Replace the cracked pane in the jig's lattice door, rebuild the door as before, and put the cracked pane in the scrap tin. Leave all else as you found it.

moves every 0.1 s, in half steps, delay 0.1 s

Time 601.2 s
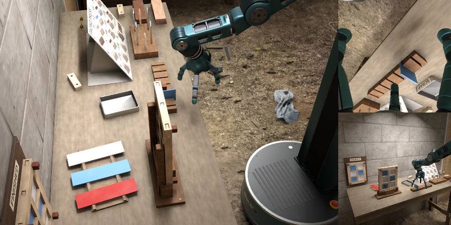C544 R527755545500600500406500466148t500416653i573542653m427542653e572673545

hold
R498498495500492500500t500506500i495497500m505497500
R498498486500482500500t500512500i490494500m510494500
R497494472500466500500t500511500i490494500m510494500
R496490461501448498500t500509500i491495500m509495500
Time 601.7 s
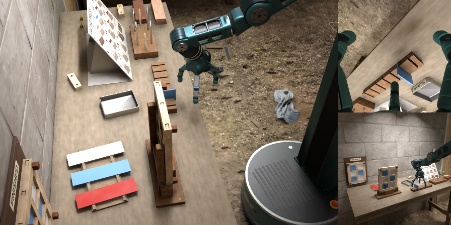C544 R527755543500600500409500458133t500425653i565537653m435537653e572673544

R494486449502434496500t500506500i491495500m509495500
R496482441504426495500t500505500i491495500m509495500
R497476437505424494500t500505500i491495500m509495500
R500472436506422492500t500507500i491495500m509495500
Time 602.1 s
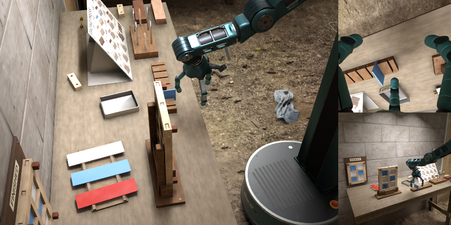C544 R526751533502600502440503420111t500433653i554531653m446531653e574674535

R501464435506422492500t500508500i490494500m510494500
R502458431506422492500t500508500i490494500m510494500
R504448427505424494500t500508500i490494500m510494500
R508442423504424495500t500508500i490494500m510494500
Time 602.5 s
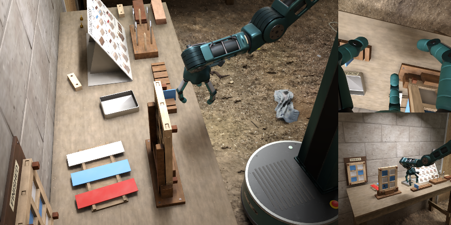C544 R526743519505599509492509401087t500443653i542525653m457525653e579676525

R512432420503422499500t500508500i489494500m511494500
R516428420499422502500t500510500i489494500m511494500
R522424422498424505500t500512500i489493500m511493500
R526422426495424511500t500512500i489494500m511494500
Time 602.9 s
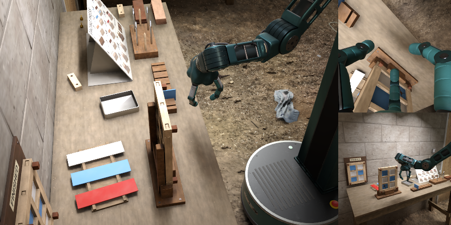C544 R528729502499599511546511412060t500455653i530517653m470517653e589682518

R528420433493424516500t500513499i494497499m505497499
R530420439493426521500t500513499i496498499m504497499
R531422446495428526500t500504499i497499499
R533424451498428530500t500509497i485491494m515491494
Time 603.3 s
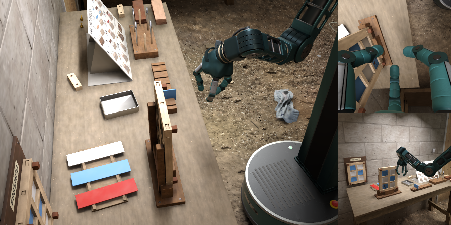C544 R534712488482598503583517447037t500471652i522513652m478513652e600690516

R534422454500430535500t500502500i499500500m501499500
R534420454502434540500t500502501
R535418456504438545500t500501502
R538416458506440551500t500506498i493496497m507496497
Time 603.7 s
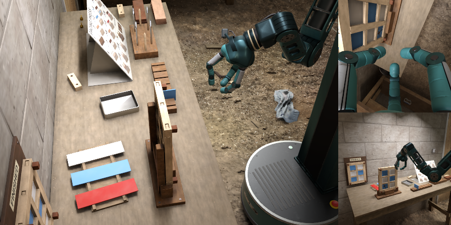C544 R541693477455588487589545497031t500474652i520511652m481511652e613697519

R539418463504448550500t500517492i478487487m522487487
R536422468504456545500t500500501i502501501m497502501
R530438476503468537500m490506505
R520460485502480525500
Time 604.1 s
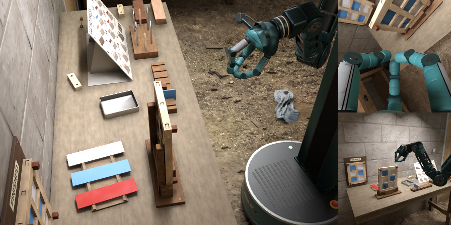C544 R548677470435571472567570525020t500479652i515508650m485509650e620701522

R510480491501490513500t500497501
R503492497
hold
hold
B501500498
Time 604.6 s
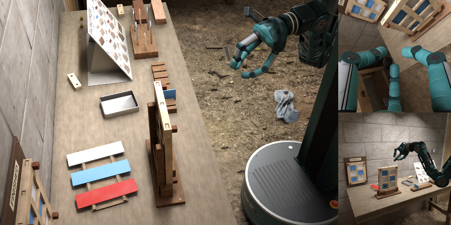C544 R550674469432567470561574528030t500476653i520511652m480512653e621702523

B506500488
B515500471
R493502501 B524499453
B530498441
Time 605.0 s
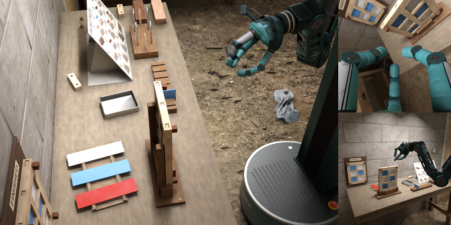C544 R545673472431567472562574526030t500476653i520511652m480512653e618702523

B532498435
B530498442
B524499455
B515500473
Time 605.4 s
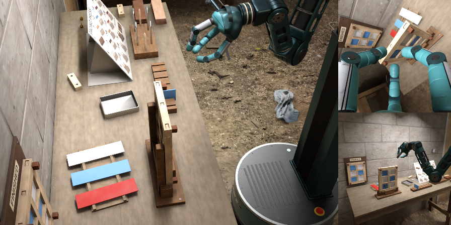C544 R514675492428568486566574513030t500476653i520511652m480512653e596702529

hold
R522490500
R511496496500500502500
hold
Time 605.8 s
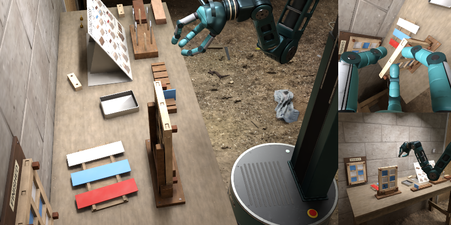C544 R512674496427567488566574511030t500476653i520511652m480512653e595702530

hold
hold
hold
hold
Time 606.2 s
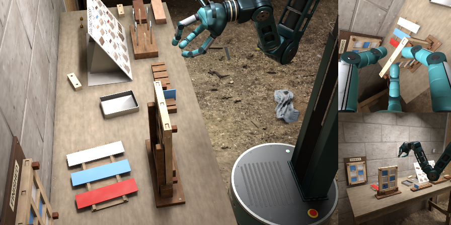C544 R511675495427567488566574511030t500476653i520511652m480512653e595702530

hold
hold
hold
R496508499e500506500
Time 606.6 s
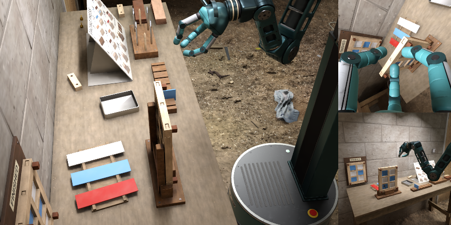C544 R512674495427567488566574511030t500476653i520511652m480512653e595702530

R500520500e500520500
R504534501e500536500
R502548500e504546503
R500554500e505548505
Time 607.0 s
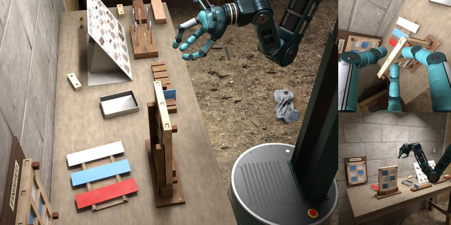C544 R512679495427567488566574511030t500476653i520511652m480512653e596708530

R498552500e505546505
R498544500e502542500
R500540502e500542500
R502538502e498542500
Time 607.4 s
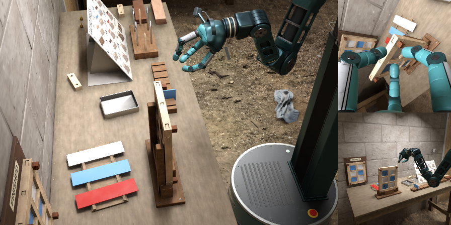C544 R512690495427567488566574511030t500476653i520511652m480512653e596718531

R502542500e498544500
R500538498e497542495
R498528500e491536492
R498512500
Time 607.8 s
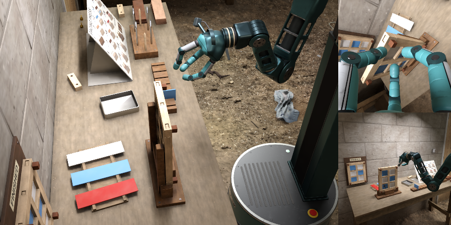C544 R512698495427567488566574511030t500476653i520511652m480512653e595726530

hold
hold
hold
hold
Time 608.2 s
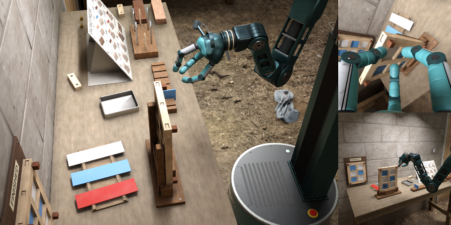C544 R512699495427567488566574511030t500476653i520511652m480512653e595727530

R487502496
R471502491
R465502490
R471502491500502500500
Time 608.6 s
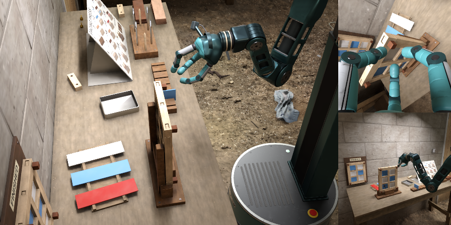C544 R509699494427567488566574511030t500476653i520511652m480512653e593726529

R483500495
hold
R500500500
hold
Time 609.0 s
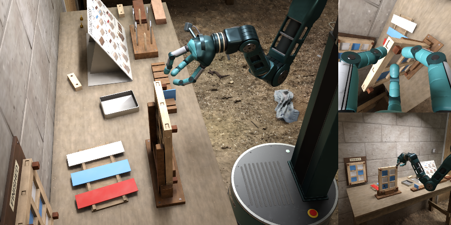C544 R505699493427567488566574511030t500476653i520512652m480512653e591725528

R500502500
R493510495
R483520491500498500500
R477526490
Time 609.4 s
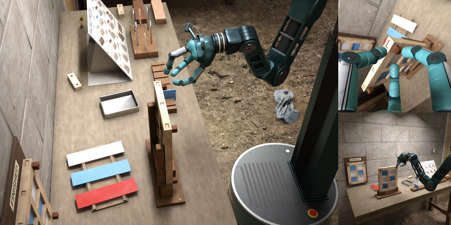C544 R504700492427567488566574511030t500476653i520511652m480512653e591725529

R475526494
R476522496
R482518497
R490510498
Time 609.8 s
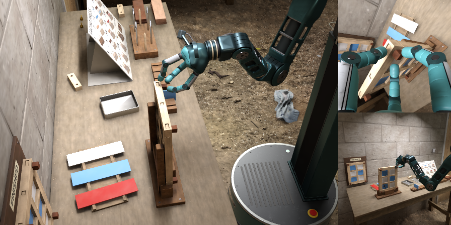C544 R499705491427567488566574511030t500476653i520512652m480512653e591725530

hold
hold
hold
Ri491495500m510494500
hold
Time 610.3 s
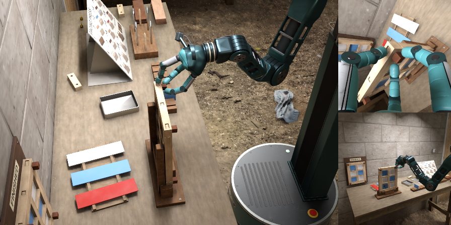C544 R498706491427567488566574511030t500476653i520511652m480512653e591725530

Ri490494499m511494498
Ri488493497m513492495
Ri487493496m514492494
Ri487493495
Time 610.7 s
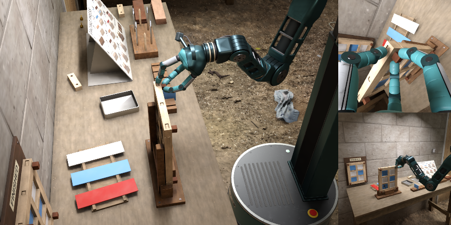C544 R498706491427567488566574511021t500476653i514508655m486508654e591725530

hold
hold
Ri487493494
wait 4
R496500497
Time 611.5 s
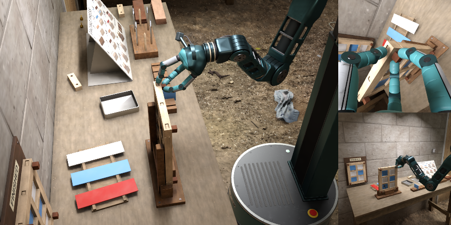C544 R498706491427567488566574511020t500476653i514508655m487508655e591725530

hold
hold
R498502500
hold
hold
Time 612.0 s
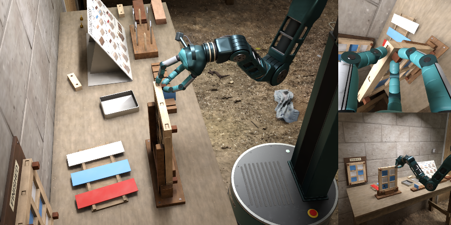C544 R498706491427567488566574511020t500476653i514508655m487508655e591725530

R504502501
R512502502
R520502503
R522502504
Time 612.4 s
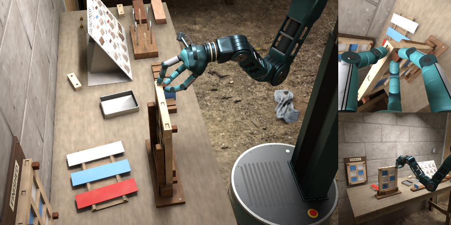C544 R500706491427567488566574511020t500476653i514508655m487508655e592726530

R522504504
R520504503
R518504503500500500500
R516504503
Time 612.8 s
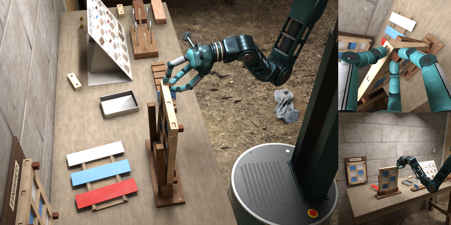C544 R504707492427567487566574511020t500476653i514508655m487508654e595727531

R518504501
R518504501
R520502503
R522502504
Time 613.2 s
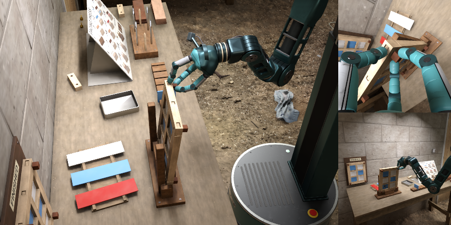C544 R508707493427567487566575511020t500476653i514508655m487508654e598728533

R526504504
R530506505
R529518511
R525536518500500498500
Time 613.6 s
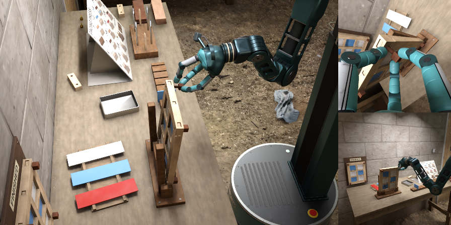C544 R514709494427567487566574511020t500476653i514508655m487508655e602730535

R510564526501500496500
R493586531501500496500
R482600536501500496500
R478604537501500496500
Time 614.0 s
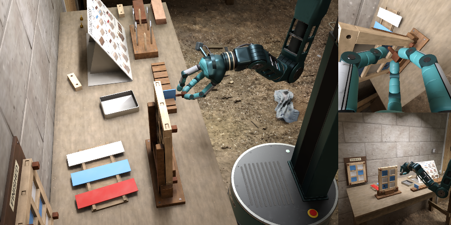C544 R514726500428569488568573512020t500476653i514508655m487508655e611733544

R478604537501500496500
R480602535501500496500
R480602535501500496500
R480604537
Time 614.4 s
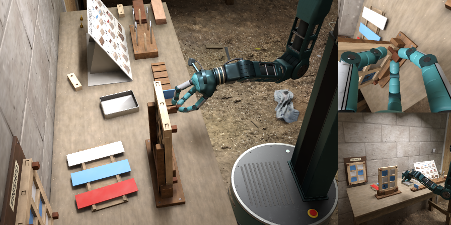C544 R510745506430571488570571512020t500476653i514508655m487508655e615734549

R482604536501500496500
R485602532
R488590524500500498500
R493576515500500498500
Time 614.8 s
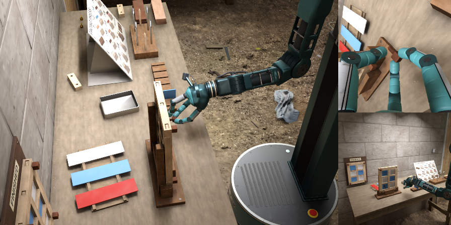C544 R506766514432572488571569512020t500476653i514508655m487508655e617734551

R497556506
R500540500
R500530500
R500524500
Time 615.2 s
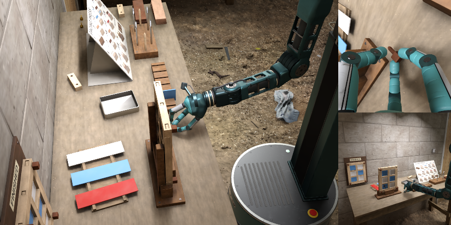C544 R506778515433573488572568512020t500476653i514508655m487508655e616734551

R498514500
hold
hold
hold
Ri493496497m507496497
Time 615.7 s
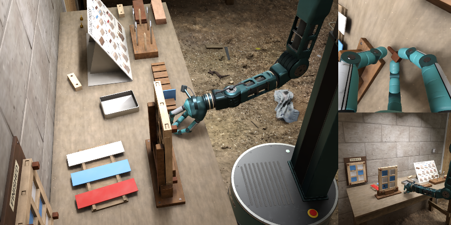C544 R505780515432573488572568512020t500476653i514508655m487508655e615734550

Ri499500500m501500500
Rt500499500i501500500m499500500
Rt500498500i501501500m499501500
R500502500t500497500i502501499m499501499
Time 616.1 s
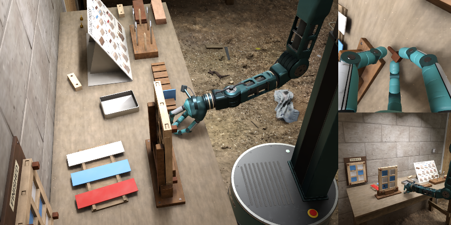C544 R505780515432573488572569512023t500476653i515509656m485509655e615734550

Rt500496500i502501499m498501499
Rt500494500i509505498m491505498
Rt500497500i510506498
Rt500499500i509505498m494503499
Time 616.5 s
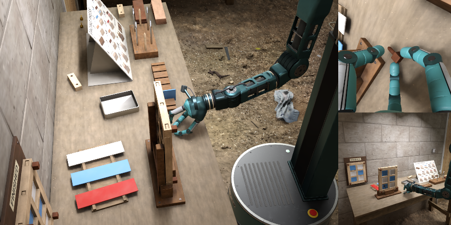C544 R505780515433573488572568512033t500470653i519511653m481511653e615734550

Rt500503500i506504499
Rt500504500i504502499m499501500
Rt500504500
Ri501501500
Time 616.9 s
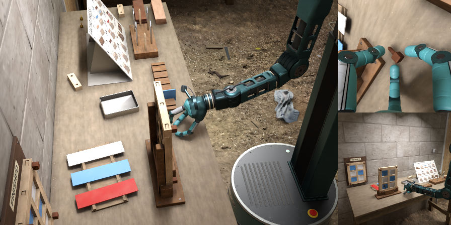C544 R505780515432573488572569512038t500473653i525515651m478513652e615734550

Ri500500501
hold
R506494501t500502500i499500501m501499500
R516484503i498499501
R526468502
